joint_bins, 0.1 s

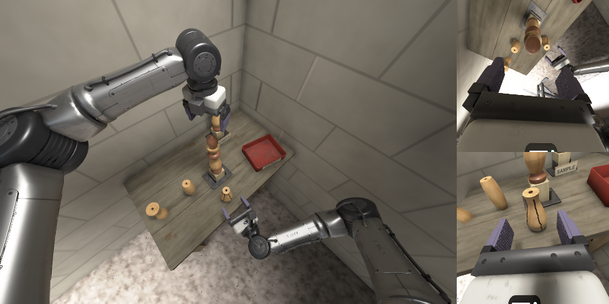R joints 48 33 -115 119 -51 -74 -75, 374 -39 808, 88 44 -17, 45 -89 0, 80. L joints 98 17 -82 84 97 -101 -141, 551 31 1139, 0 0 -100, -49 -87 0, 94. Torso joints 332. Base. Head -4 58. Camera 229 -5 1466, 53 -4 -85, -7 -100 0

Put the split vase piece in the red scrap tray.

128 125 129 121 129 132 131 216 128 128 128 128 128 128 128 255 128 128 128 128 128 128
